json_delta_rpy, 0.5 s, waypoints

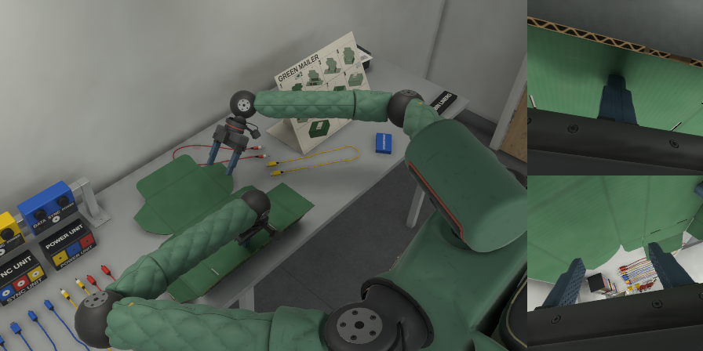R 840 -81 130, -12 65 -75, -98 1 17, 80. L 629 14 16, 21 0 -98, 0 100 0, 0. Base. Camera -109 674 1296, 50 -50 -71, -71 -70 0

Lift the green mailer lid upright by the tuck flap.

{"right": {"position": {"x": 47.7, "y": 17.9, "z": -7.3}, "rotation": {"roll": -11.2, "pitch": 1.0, "yaw": 2.0}}, "left": {"position": {"x": 1.8, "y": -1.0, "z": -11.1}, "rotation": {"roll": -0.2, "pitch": -0.3, "yaw": 0.0}}, "base": {"forward": 0.1, "left": 0.0, "turn_left": 0.0}}
